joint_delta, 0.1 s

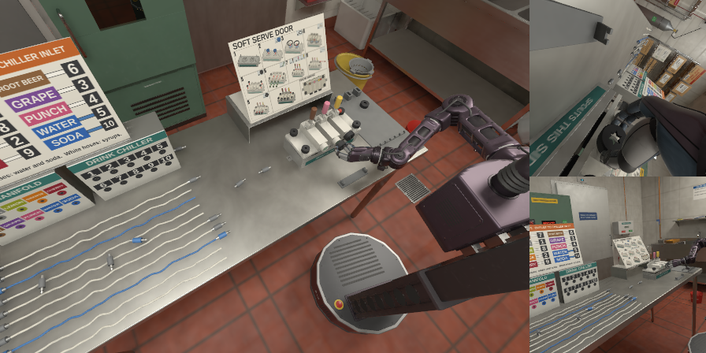R joints 84 15 -119 124 -20 -60 26, 433 145 919, 93 24 -26, -25 97 -1, 33, tips 13 16 104, 20 61 105, 5 62 105, -8 36 47, -18 35 42. Torso joints 618. Base. Camera -60 638 1703, 48 -18 -86, -29 -96 4

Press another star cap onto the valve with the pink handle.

R499500502493494505501485t504534488i498482495m499482494r500499501l500500500 B500500500
